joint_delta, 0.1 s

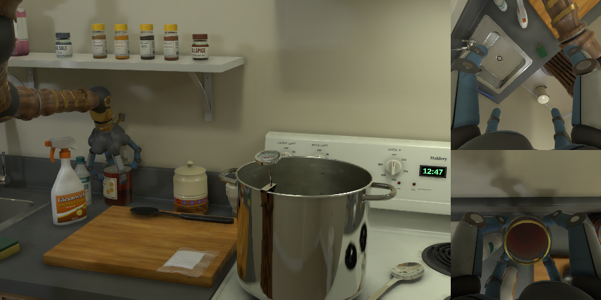R joints -42 67 79 53 122 62 -57, 942 -15 116, 39 4 -92, -65 -70 -30, 93, tips 0 -56 178, 60 2 178, -1 57 178, -54 0 178. L joints 51 106 -72 112 -68 100 -25, 590 202 544, 0 0 -100, 0 -100 0, 195, tips 0 110 179, 110 0 179, 0 -110 179, -110 0 179. Torso joints 549. Camera -671 -892 651, 93 29 -25, 29 -96 -1

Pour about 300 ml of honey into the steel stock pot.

R445491537639580514402485t500524492i466497489m500466488r532500488 L501500501503500499502500
